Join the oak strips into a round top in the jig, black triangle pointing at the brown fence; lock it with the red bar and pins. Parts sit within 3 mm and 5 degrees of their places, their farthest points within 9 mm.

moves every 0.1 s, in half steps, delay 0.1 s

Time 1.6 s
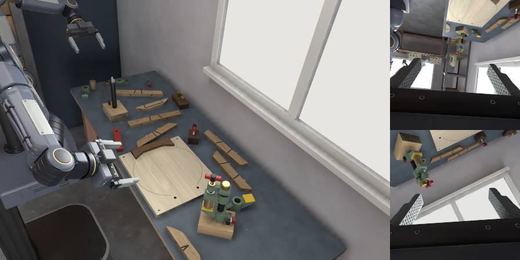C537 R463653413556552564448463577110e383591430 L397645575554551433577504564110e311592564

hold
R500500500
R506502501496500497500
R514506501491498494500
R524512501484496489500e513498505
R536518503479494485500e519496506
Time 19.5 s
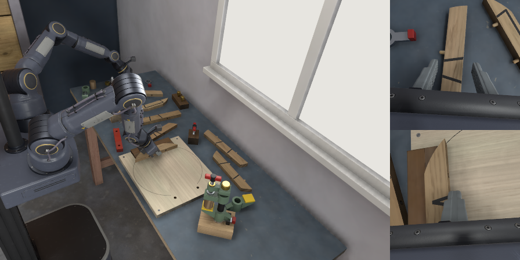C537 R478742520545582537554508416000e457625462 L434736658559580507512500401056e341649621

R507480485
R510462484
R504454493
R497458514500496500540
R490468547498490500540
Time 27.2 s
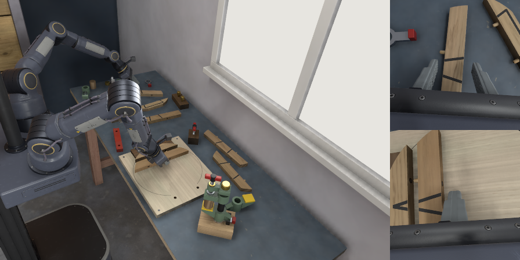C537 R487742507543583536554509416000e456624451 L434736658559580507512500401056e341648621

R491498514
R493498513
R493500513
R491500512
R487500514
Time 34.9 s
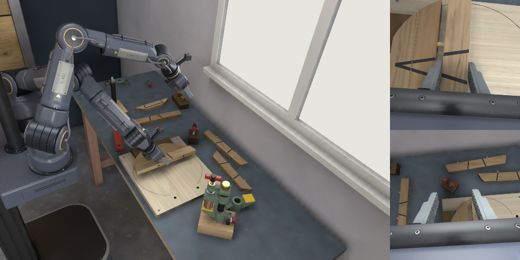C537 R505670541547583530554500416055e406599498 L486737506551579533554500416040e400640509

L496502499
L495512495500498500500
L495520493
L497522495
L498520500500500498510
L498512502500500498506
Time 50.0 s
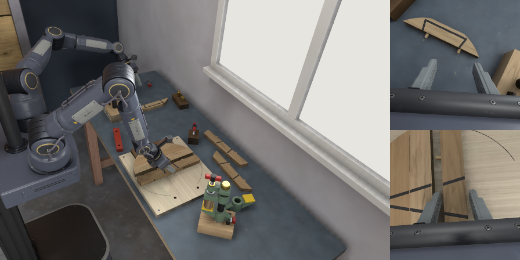C537 R492737496548582532555500416046e448614459 L436724634548582469447499415059e337656623

R553488462509500506460
R556502458509500506460
R546514465507500504471
R524526484505500503500
R504530499
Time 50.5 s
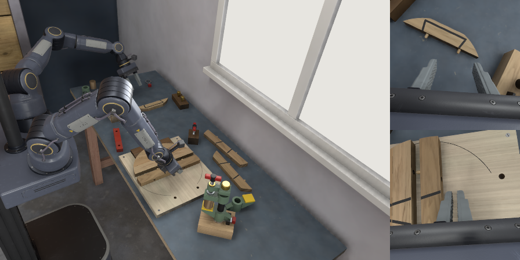C537 R505737488544582537555508417001e452621440 L436724634548582469447499415059e337656623

R489524516
R480512527
R481504525
R486500518
R491498514
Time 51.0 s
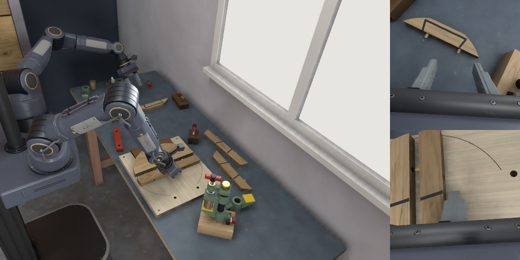C537 R502742493544582537555509417000e454622447 L436724634548582469447499415059e337656623

R493498515
R493498513
R491498512
R489500514
R486502520
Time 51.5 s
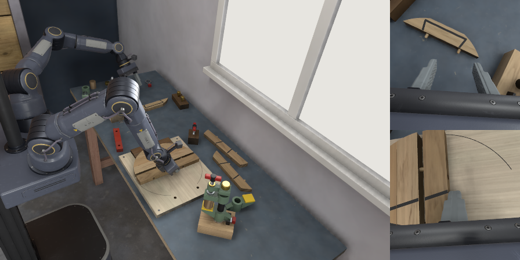C537 R500742496544582537554508416000e454622451 L436724634548582469447499415059e337656623

R481502525
R477504530 L498498500500502500500
R480504528
R479504530
R479504530 L498500502
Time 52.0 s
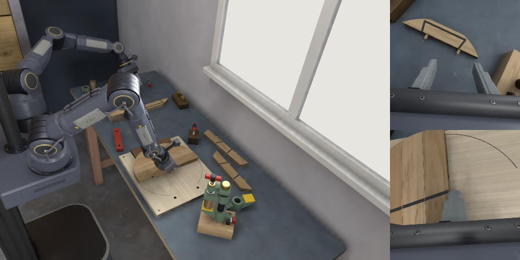C537 R499742498546582535553507415000e454620457 L437724633548582469446500416059e338656623

hold
hold
R492502511 L485482495
R504496493 L474460486
R510480484 L460434477e453454492
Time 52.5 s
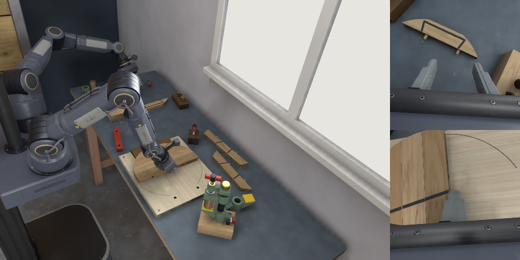C537 R499742498545582536554507416000e454621454 L435721633548582469446499416059e334653622

R512460482 L452420467
R504454489 L446416464
R500456502500500500540 L448424465
R498452530496500497540 L459456471
R497444554493500494540 L472486480
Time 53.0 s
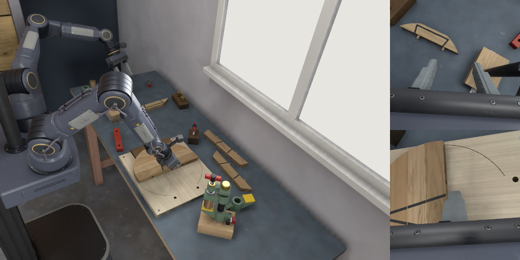C537 R501732496544582537555508417000e447613451 L422702624548582469446500416059e320637617

R496446571493500494540 L485500493
R496454571493500494540 L495500497
R496482550493500496528 L498498498
R499508526496500497500 L498498498
R500512508
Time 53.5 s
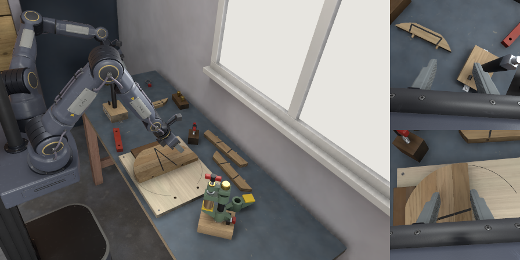C537 R500723512547582531555500417055e439607472 L419701623548582469446499416059e318637617

R500504500
hold
hold
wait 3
L498498500
hold
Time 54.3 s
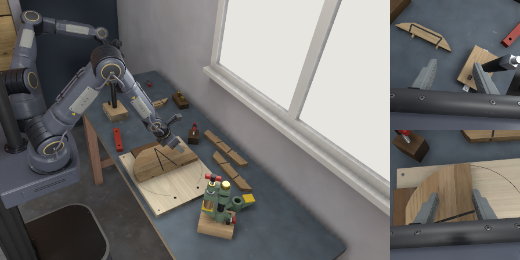C537 R500724513548582532555500416055e440608472 L419701623548582469446499416059e318637617

hold
hold
B503500496
B513499484
B527498467
B540497452
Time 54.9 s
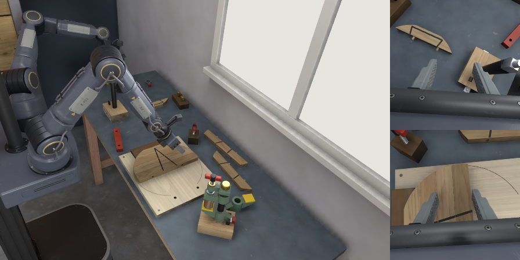C537 R503723510549582530552500415055e444608471 L426701622547582467443500418059e330637621

B549496441
L502500498 B554495435
B552494437
B548495440
B539496451
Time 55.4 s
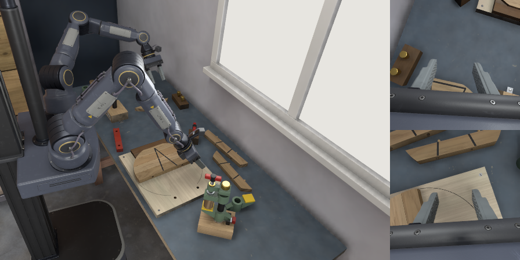C537 R529724486554582518532500405055e461607460 L479702613538582457426499433059e385637633

B527498466
B514499483
hold
hold
hold
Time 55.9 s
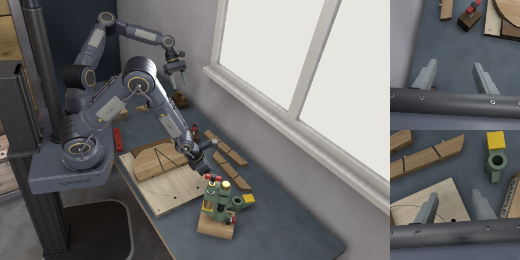C537 R535724475556582514523500403055e465607457 L497701605534582454421499439059e400636634

hold
hold
hold
hold
R506474501500508500500 L507504477
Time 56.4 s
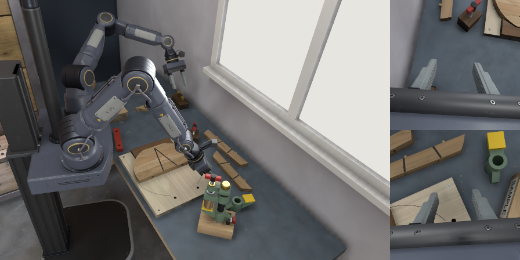C537 R536724475556582513523500403055e465607457 L497701606534582454421499439059e400637634

R516448501500516500500 L518514451
R526420503500522500500 L530522425
R530404504500530500500 L537528410
R531396507500532500500 L539530400
R533392507500534500500 L537530401498500498500
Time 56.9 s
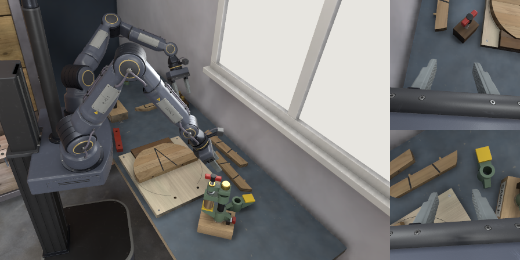C537 R542706476557582503504500400055e453599473 L505707588534582454421499439059e412637630

R536390505500534500500 L538530398e569514473
R534390505498534500500 L540530398e572516468
R534396505498536500500 L540530398
R533400507500536500500 L540532398498500498500
R524436503500526500500 L544532405
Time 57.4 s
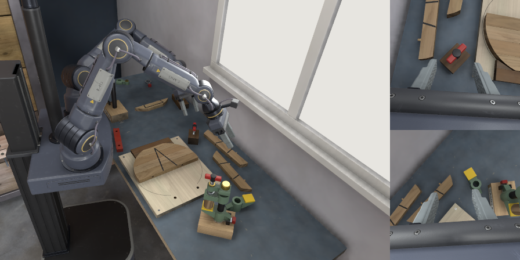C537 R551676478555582484472500404055e446600490 L516716561535581453420499439059e432640620

R514472501500518500500 L549532410
R508494500 L562534417500500498500
R502500498 L576536430
L588532461
L599530488502500500500
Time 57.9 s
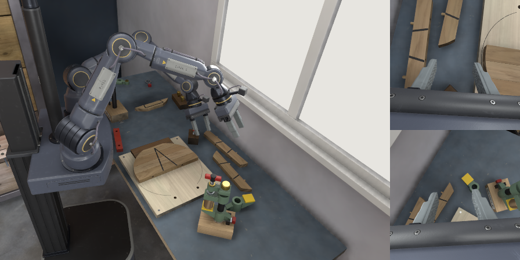C537 R555670479552582478461500408055e448602493 L533726539535581453420500440059e452651604

L600532509
L590534519502500500500
L563540519
L532540511
L512526509
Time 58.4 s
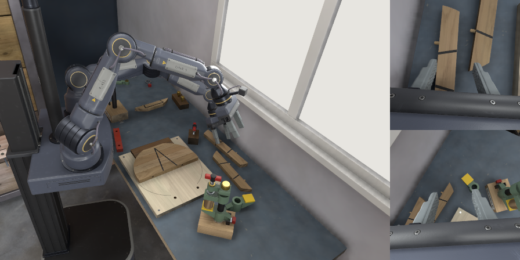C537 R555670478552582478461500408055e447602493 L556736541534582454420500440059e462670588

hold
hold
L498498500
L498500500
L495516503
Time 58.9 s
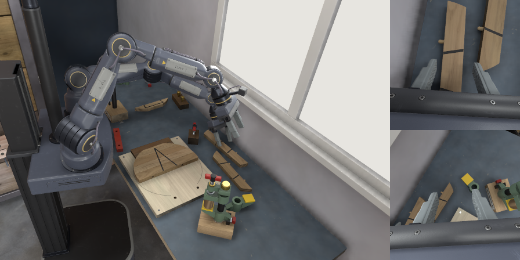C537 R555670478552582478461500408055e447602493 L557739542535582454420500440059e463671587

L495534505
L495542505
L496538501
L498524502502498500500
L498508500
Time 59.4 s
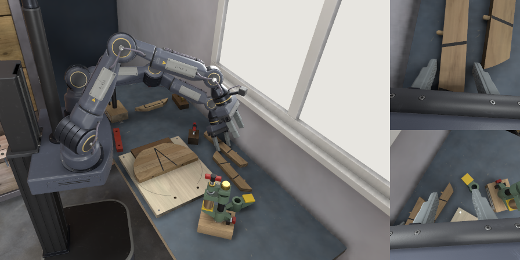C537 R555670479552582478461500408055e447602493 L556748542535582454421500439059e463676586

L498498500500500500500
L498498500500500500460
L498498500500500500460
L496498499500500500460
hold
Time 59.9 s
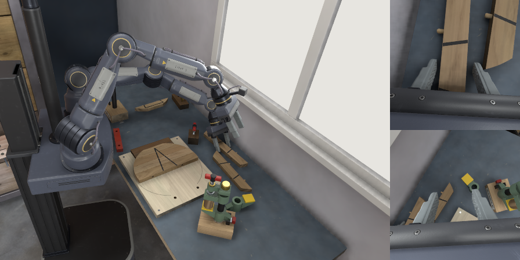C537 R555670478552582478461500408055e447602493 L556748542535582455421500439047e463677586

L498498500500500500460
L498498500500500500490
L498498500500500500490
L496498499500500500490e498512502
Le497520504
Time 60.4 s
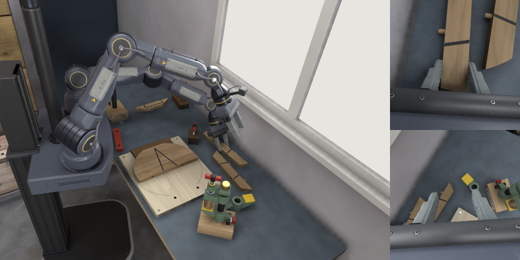C537 R555670478552582478461500408055e447602493 L556748542535582455421500439040e463677586

hold
L498484500
L498462500
L497440483500494498500
L492428460500486498500
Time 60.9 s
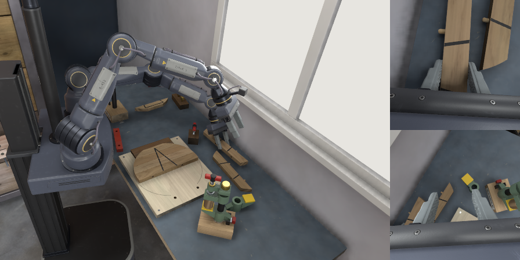C537 R555670479552582478461500408055e447602493 L556742541536582456422500438040e462673588

L488442432500478500500e502442490
L488468412500472500500
L486488401498468500500
L483496403498464500500
L478498412500464500500
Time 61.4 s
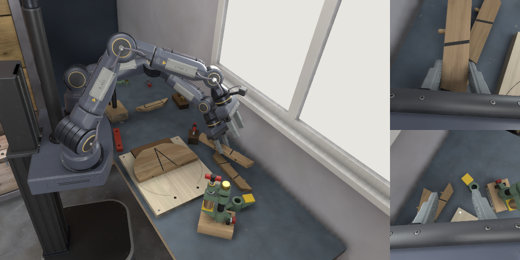C537 R555670478552582478461500408055e447602493 L553734518547582467442500419040e464657577

L470498418500464500500
L461498431500462500500
L453500441500462502500e484444399
L447498458498464500500e476448407
L439498469498462500500e467448405
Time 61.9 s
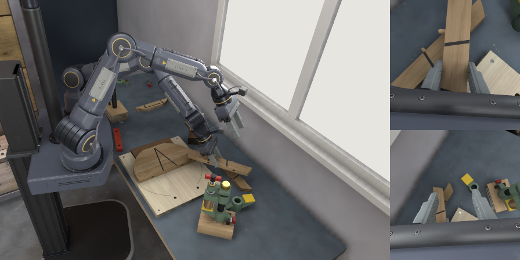C537 R555670478552582478461500408055e448602493 L543735500555582484472500404040e461640549

L433496478500462500500e460452408
L430494485500462500500
L429494489500462500500
L427496489500462500500
L427496487500462500500
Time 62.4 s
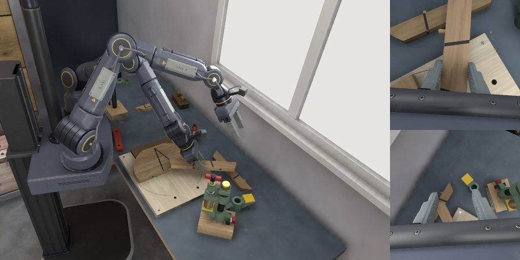C537 R555670478552582478461500408055e448602493 L525734496558582504507501400040e449628526

L430496483500464500500
L432496482500464500500
L432496482498464502500
L433498480498464502500e485504474
L435502480500464500500e499512485
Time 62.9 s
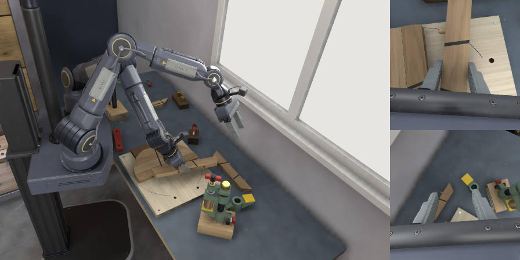C537 R555670478552582478461500408055e448602493 L506733490552582523540500409040e440626515

L448512485500470500500e510520492
L466520489500482500500e512524492
L481518494500490500500
hold
L498498502
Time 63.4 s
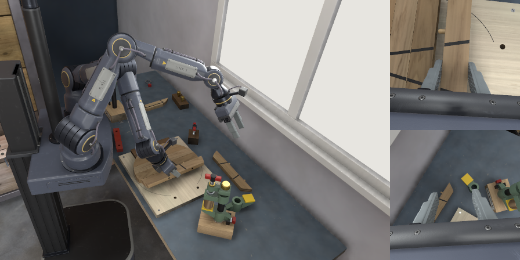C537 R555670478552582478461500408055e448602493 L498737488548582532555500417040e441630512

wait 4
L498498502
hold
hold
L498508502
L497520504
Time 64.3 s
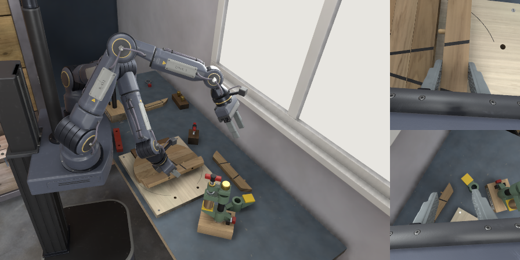C537 R555670478552582478461500408055e448602493 L498738488548582532555500417040e441631512

L497524504
L496520501500502500510
L496514499500502500506
L498508502
L498502502
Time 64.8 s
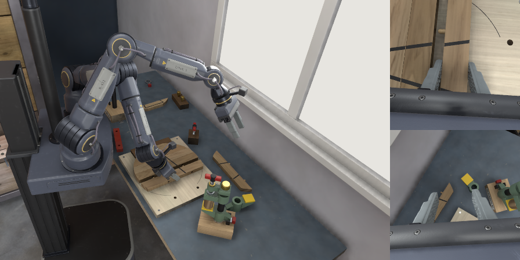C537 R555670478552582478461500408055e448602493 L498743488548582531554500416045e442634510

hold
hold
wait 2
L498482502
L498468500
L498464498
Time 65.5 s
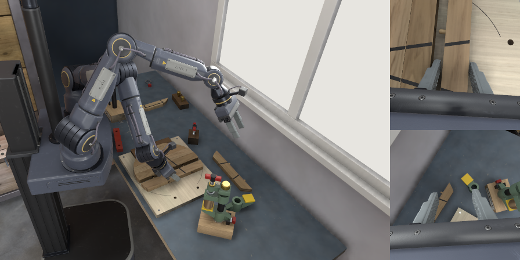C537 R555670478552582478461500408055e448602493 L498741488548582531554500416046e441632511

L504466493500500500460
L515476468504500503460
L524486446509500504460
L522502441511500506460
L518514455507500506471
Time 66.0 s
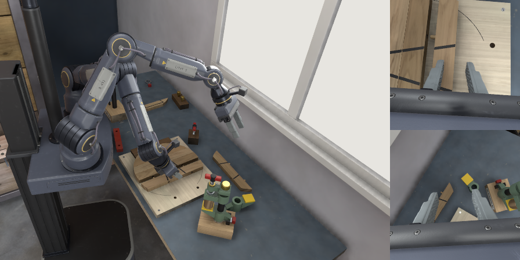C537 R555670478552582478461500408055e448602493 L502735480546582535554505416021e442638508

L509526477504500503500
L498530498
L486524518
L480512528
L482504527
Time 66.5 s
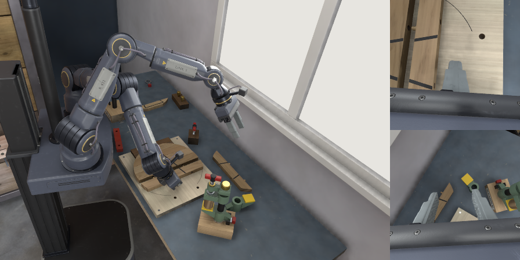C537 R555670478552582478461500408055e448602493 L502742477544582537554509416000e443643506

L486500520e504488511
L489498516
L489496516
L491498514
L491500512
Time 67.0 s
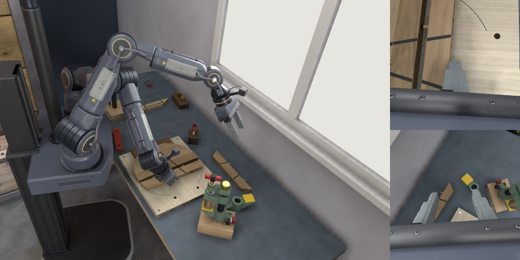C537 R555670478552582478461500408055e448602493 L499742482544582537554508416000e443639508

L490502516
L487504524
L484506527
L484506529
L483508531
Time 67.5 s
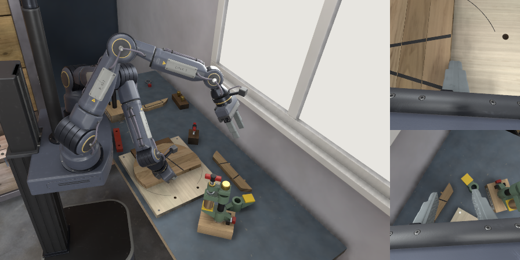C537 R555670478552582478461500408055e448602493 L498742485545582535553507416000e442636509

L481510535
hold
hold
L491504512
R495496503 L501496494
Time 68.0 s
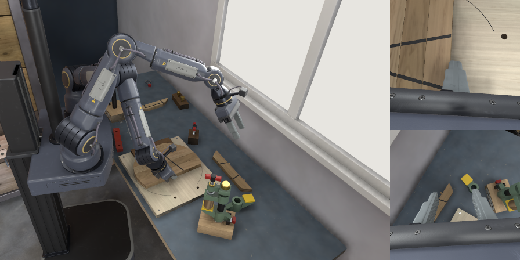C537 R555671478552582478461500408055e447602493 L498742485547582533552504415000e441635509

L507478485
L510460484
L505456497
L500458510e503474523
L495474513e521490535
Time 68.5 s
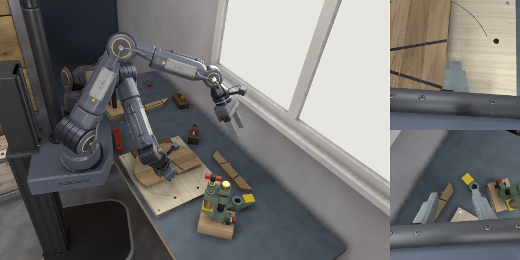C537 R555670478552582478461500408055e448602493 L499735483544582537554509416000e442633511

Le537512540
Le544526542
Le546532544
Le544538544
Le540542541
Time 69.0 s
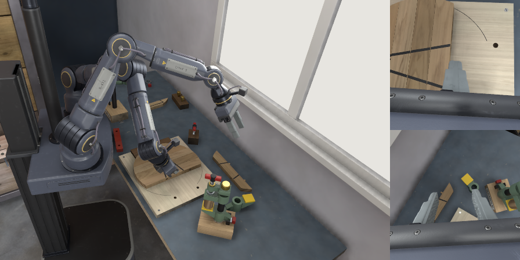C537 R555670478552582478461500408055e448602493 L499733484544582537554509416000e452639523

Le539546541
Le535550538
Le532556535
Le528560532
Le524564532
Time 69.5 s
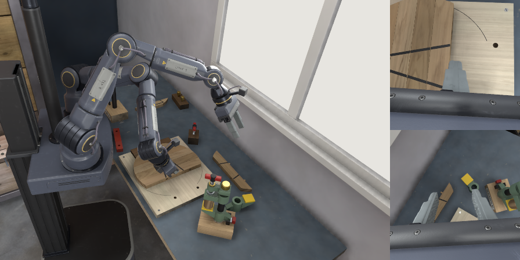C537 R555670478552582478461500408055e448602493 L499733484544582537554509416000e461653533

Le519562526
Re504498491
Re504494480
R498502502500502500500e506496481 L497496505500500498540
R500522510498508500500e513510507 L492484539498500498540e509490543
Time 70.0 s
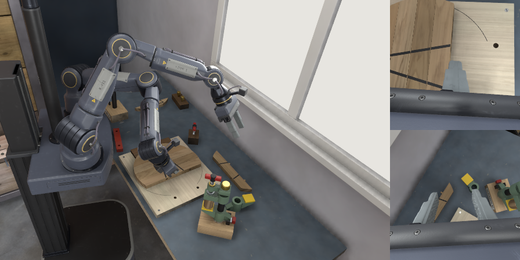C537 R555670478552582478461500408055e448601490 L499733484544582537554509416000e464660537

R504544521498514500500e521528537 L488472577498500500540e514476582
R505570536500522500500 L486468599498500500540e510468600
R506590542500528500500 L483470603498500500540e502466598
R508600540500530500500 L483474601498498500530e495468601
R508602542500532500500 L483476603e489474602
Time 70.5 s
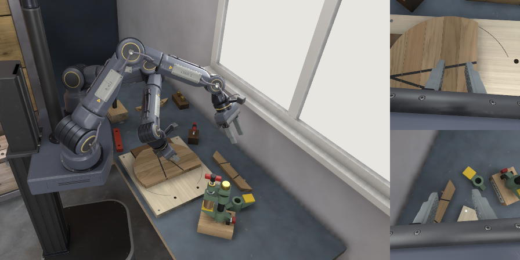C537 R557688486547582468444500417055e456615505 L496726506545582535554506416047e465652562

R506602542500530500500 L483478603498500498500
R506602542500528498500 L483482601
R506600538502528498500 L484484599e468476595
R506604538502528500500 L483486601500498500500e462482596
R507604536500526500500e546600505 L484490599498498500500e453480597
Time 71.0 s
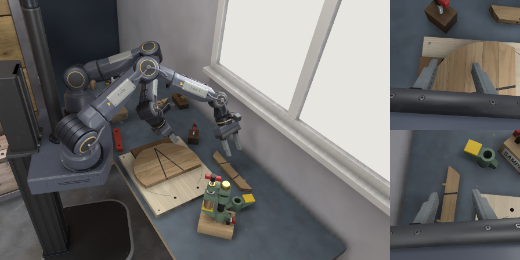C537 R559716497536582456423500436055e466642518 L492721534546582534554504416056e458645589

R506598532500524500500 L484492599498500500500e444478593
R502582519502516500500 L483492603498500498500e434478592
R500558510502506498500 L483496601e429482585
R499528504 L482498598498500500500e422482580
R498506500500500500500 L484500599498500500500e417484575
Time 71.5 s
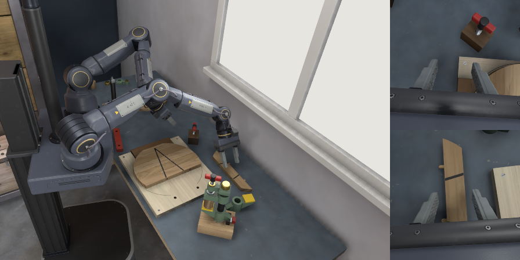C537 R560739503529583452414500449055e472659517 L488720561547582533554502416056e439639613

R498498498 L483504601e414486568
L485510591498500498500
R498498498 L490516567
L492520539
L497514516
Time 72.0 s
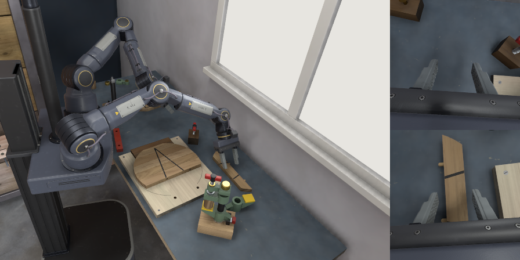C537 R560739503529583451414500448055e473659517 L485723585548582531554500416056e421638626

L498504502
hold
L498498498
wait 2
L499498496
R499498496
L499498496
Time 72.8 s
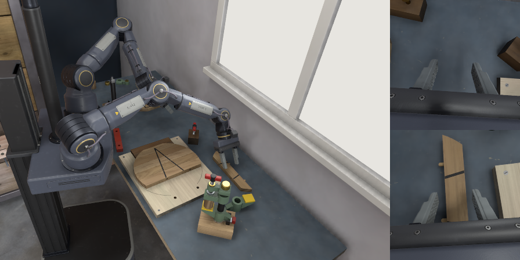C537 R560739503529583452414500448055e473659517 L484724586548582531554500416056e421638627

hold
hold
hold
R498518498 L489500516498498502500
R498536498 L478500536497498504500
R496544497 L465502558496498507500
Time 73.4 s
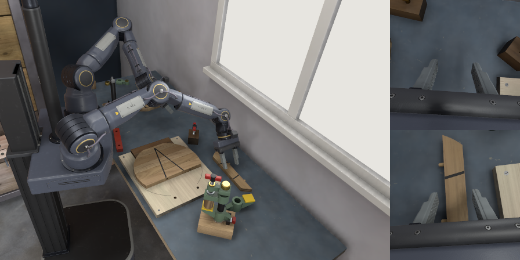C537 R561742503529583451414500448055e473662517 L483724588547583531555500417056e417637628

R496538497500502498460 L456506575494498509500e415480523
R496524497500502498460 L450510584494496509500e410480520
R498506500500500500460 L450512584494496509500e418480510
L452516584494496509500
L452524584494496509500
